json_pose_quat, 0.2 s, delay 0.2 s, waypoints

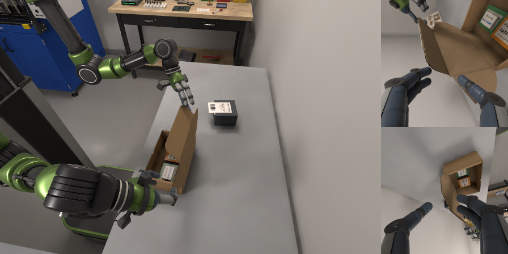R 578 -206 245, 23 59 -77, -93 38 1, 46, tips 0 -32 146, 12 31 146, -12 31 146. L 589 118 250, 53 -77 -35, -9 36 -93, 50, tips 0 34 146, 12 -33 147, -12 -33 147. Base. Camera 694 -421 753, -12 65 -75, 98 18 0
{"right": {"position": [0.578, -0.206, 0.245], "rotation": [0.279, -0.524, 0.782, 0.192], "gripper": 0.046, "thumb": [0.000, -0.032, 0.146], "index": [0.012, 0.031, 0.146], "middle": [-0.012, 0.031, 0.146]}, "left": {"position": [0.589, 0.118, 0.250], "rotation": [0.205, -0.190, 0.799, -0.533], "gripper": 0.050, "thumb": [0.000, 0.034, 0.146], "index": [0.012, -0.033, 0.147], "middle": [-0.012, -0.033, 0.147]}, "base": [0.000, 0.000, 0.000]}

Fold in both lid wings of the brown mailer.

{"right": {"rotation": [0.272, -0.525, 0.784, 0.189], "gripper": 0.045, "thumb": [0.000, -0.032, 0.145], "middle": [-0.012, 0.030, 0.146]}, "left": {"position": [0.587, 0.169, 0.254], "rotation": [0.198, -0.177, 0.821, -0.505], "gripper": 0.048, "index": [0.012, -0.032, 0.147], "middle": [-0.012, -0.032, 0.147]}}
